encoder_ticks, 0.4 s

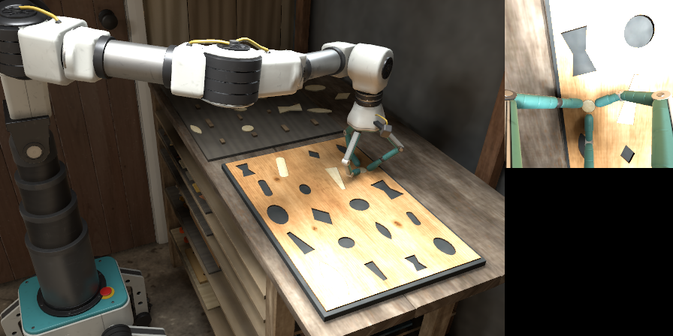R joints 89 42 -99 69 89 -78 -117, 708 -373 -1, 3 -2 -100, -82 58 -3, 24, tips 0 -18 167, 16 9 168, -16 10 167. Torso joints 337. Base. Camera 32 -1200 716, 35 75 -56, 91 -42 0
3063,2524,921,2834,3066,1166,716,24,0,-18,167,16,9,168,-16,10,167,337,0,0,2048

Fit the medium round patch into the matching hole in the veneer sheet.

3067,2525,923,2837,3066,1161,717,28,0,-22,168,19,11,168,-19,11,167,337,0,0,2048
